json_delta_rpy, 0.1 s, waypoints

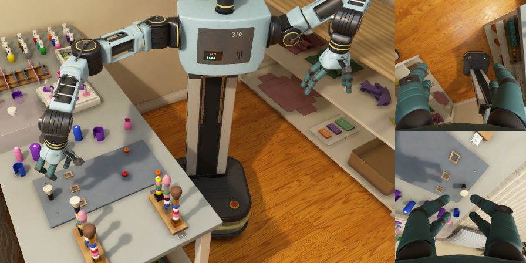R 498 -560 174, -17 -24 -96, 84 -54 -1, 35, tips 19 -25 131, 19 26 131, -19 25 131, -19 -26 131. L 385 276 361, 0 0 -100, 0 -100 0, 112, tips 19 66 131, 19 -66 131, -19 -66 131, -19 66 131. Base. Camera 1333 -246 1076, -73 10 -68, 10 99 4

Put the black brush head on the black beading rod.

{"right": {"position": {"x": -12.9, "y": -41.7, "z": -72.4}, "rotation": {"roll": -4.6, "pitch": 2.4, "yaw": -1.0}, "index": {"index_x": 0.0, "index_y": 0.2, "index_z": 0.0}, "middle": {"middle_x": 0.0, "middle_y": 0.1, "middle_z": 0.2}, "ring": {"ring_x": 0.0, "ring_y": -0.2, "ring_z": 0.0}}, "left": {"position": {"x": 0.2, "y": 1.0, "z": -0.3}}, "base": {"forward": 0.0, "left": -0.1, "turn_left": 0.0}}
